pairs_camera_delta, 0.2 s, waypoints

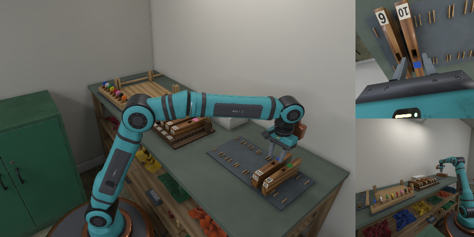R 410 158 969, 1 86 51, -57 -42 70, 39. Base. Camera 1610, -1 -86 -51

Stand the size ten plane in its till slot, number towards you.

position x=+0 y=+27 z=+16 | base forward=+0 left=+0 turn_left=+0.0
